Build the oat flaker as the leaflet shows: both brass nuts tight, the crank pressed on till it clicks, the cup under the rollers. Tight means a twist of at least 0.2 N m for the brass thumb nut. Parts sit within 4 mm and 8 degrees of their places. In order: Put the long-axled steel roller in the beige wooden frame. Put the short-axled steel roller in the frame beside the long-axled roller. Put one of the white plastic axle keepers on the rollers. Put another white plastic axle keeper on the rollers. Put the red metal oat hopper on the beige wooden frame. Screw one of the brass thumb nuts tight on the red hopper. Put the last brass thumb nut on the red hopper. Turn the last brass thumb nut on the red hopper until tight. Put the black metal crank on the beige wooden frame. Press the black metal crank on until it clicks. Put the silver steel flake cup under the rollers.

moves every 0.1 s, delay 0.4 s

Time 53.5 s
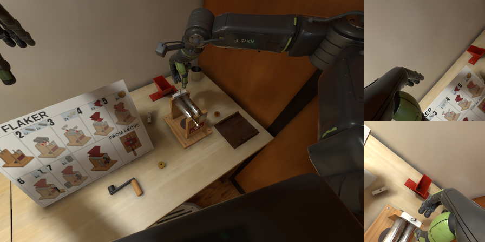C555 R499598365510598485448518584028t515525624i524568625m507569625r490540566l479539559e581541328 L427541315501600499530499404096t515512623i521394624m504394625r487393622l472396602e381537262 E483555

R500499499 B485502433
B484503428
B483503425
B482503423
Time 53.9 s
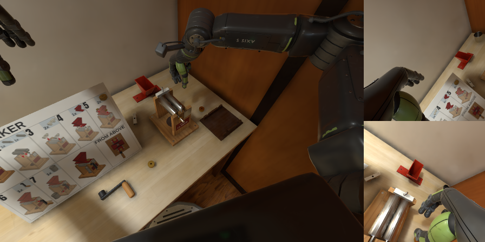C555 R499598365510598485448518584028t515525624i524568625m507569625r490540566l479539559e581541328 L427541315500600499530499404096t515512623i521394624m504394625r487393622l472396602e381537262 E483555

B482503423
B483504424
B484503428
B485503434
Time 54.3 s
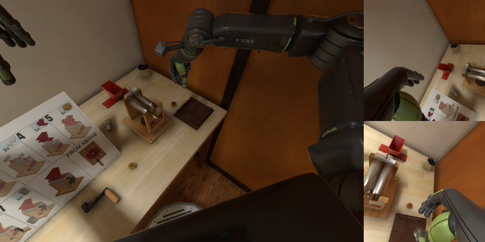C555 R499598365510598485448518584028t515525624i524568625m507569625r490540566l479539559e581541328 L427541315500600499530499404096t515512623i521394624m504394625r487393622l472396602e380537262 E483555

B486502440
B488502447
B491501457
B493501468
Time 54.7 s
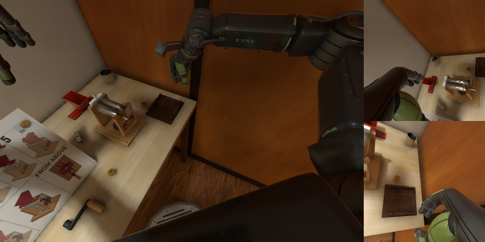C555 R499598365510598485448518584028t515525624i524568625m507569625r490540566l479539559e580541328 L426541315500600499530499404096t515512623i521394624m504394625r487393622l472396602e380537263 E483555

B495501479
B498501490
hold
hold
